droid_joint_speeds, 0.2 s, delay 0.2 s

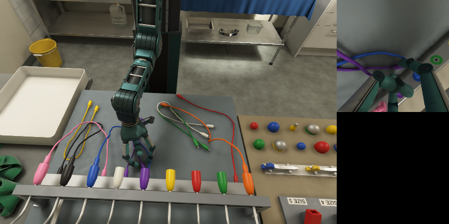R joints 9 8 84 -2 -95 -32, 499 -22 877, 56 24 -80, 73 32 60, 35, tips 0 30 106, 20 12 152, -21 12 152. Torso joints 824. Base. Camera 780 68 1526, -61 0 -79, -3 100 3

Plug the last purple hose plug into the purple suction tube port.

[0.00, 0.02, -0.02, -0.01, -0.02, -0.05, 0.76, 0.000, 0.000, 0.000, 0.000, 0.000, 0.000, 0.000, 0.000, 0.000, 0.000, 0.000, 0.000, 0.00]
